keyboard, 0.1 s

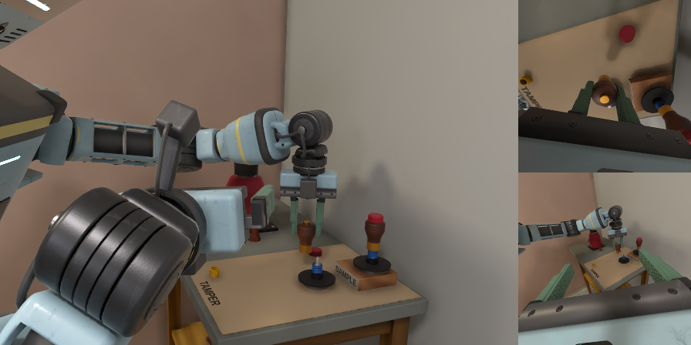R -47 137 473, 18 9 98, 98 -10 -17, 110. L 105 325 908, 0 100 0, 99 0 -10, 37. Base. Camera 416, 1 22 97, 100 -2 0

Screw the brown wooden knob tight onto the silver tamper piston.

L> d4 r3 s9 q6 x10
